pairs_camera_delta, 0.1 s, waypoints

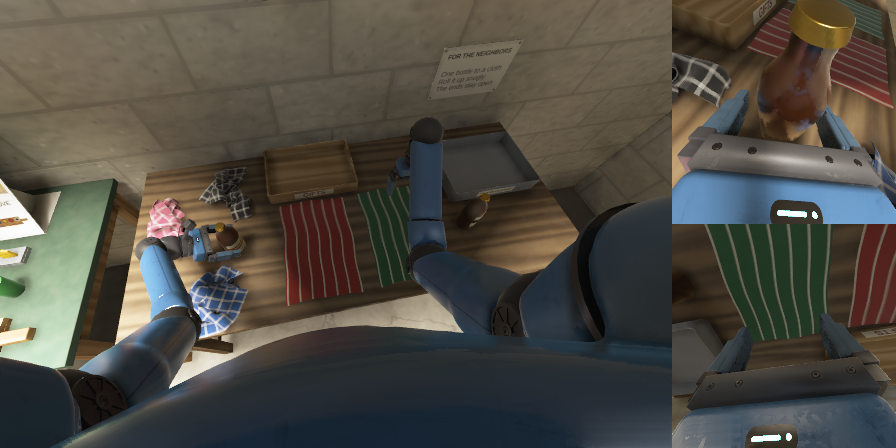R 222 -116 842, 0 48 88, -98 17 -9, 94. L -346 54 881, 78 -9 62, 44 79 -43, 94. Base. Camera 865, 0 -48 -88

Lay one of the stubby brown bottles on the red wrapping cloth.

R: position x=+0 y=+0 z=+0 | L: position x=+2 y=-1 z=+2 rotation rx=+0.3 ry=+0.1 rz=+0.2 | base forward=+0 left=+0 turn_left=+0.0
